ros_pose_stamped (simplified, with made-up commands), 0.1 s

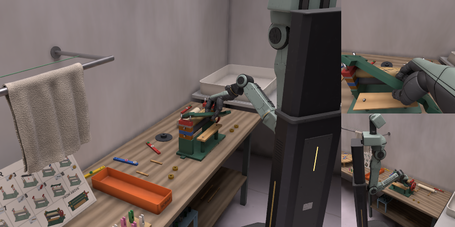R 400 181 177, -14 40 -91, 95 31 -1, 13, tips 19 41 148, 31 75 150, 8 71 149, -14 51 68. Base. Camera -1041 852 866, 88 -27 -39, -31 -95 -3
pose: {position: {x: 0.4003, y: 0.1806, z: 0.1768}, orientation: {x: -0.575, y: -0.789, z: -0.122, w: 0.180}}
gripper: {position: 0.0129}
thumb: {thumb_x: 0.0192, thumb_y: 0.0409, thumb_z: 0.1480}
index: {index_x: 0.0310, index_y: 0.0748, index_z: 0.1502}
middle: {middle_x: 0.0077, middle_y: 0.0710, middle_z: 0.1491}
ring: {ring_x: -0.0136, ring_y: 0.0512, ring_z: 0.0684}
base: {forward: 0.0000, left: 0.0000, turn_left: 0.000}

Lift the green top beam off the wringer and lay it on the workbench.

pose: {position: {x: 0.4004, y: 0.1809, z: 0.1786}, orientation: {x: -0.575, y: -0.789, z: -0.123, w: 0.180}}
gripper: {position: 0.0000}
thumb: {thumb_x: 0.0201, thumb_y: 0.0437, thumb_z: 0.1476}
index: {index_x: 0.0300, index_y: 0.0718, index_z: 0.1491}
middle: {middle_x: 0.0077, middle_y: 0.0706, middle_z: 0.1489}
ring: {ring_x: -0.0137, ring_y: 0.0509, ring_z: 0.0693}
base: {forward: 0.0001, left: 0.0000, turn_left: 0.000}
